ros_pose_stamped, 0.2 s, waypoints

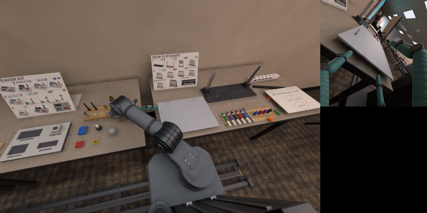R 467 97 58, -11 -99 -11, 0 -11 99, 128. Base. Camera 13 156 734, 60 -11 -79, -17 -98 0
pose: {position: {x: 0.4667, y: 0.0965, z: 0.0575}, orientation: {x: 0.743, y: -0.037, z: -0.040, w: 0.667}}
gripper: {position: 0.1276}
base: {forward: 0.0000, left: 0.0000, turn_left: 0.000}

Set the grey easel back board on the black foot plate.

pose: {position: {x: 0.4637, y: 0.0884, z: 0.0530}, orientation: {x: 0.735, y: -0.039, z: -0.038, w: 0.676}}
base: {forward: 0.0000, left: -0.0003, turn_left: 0.000}
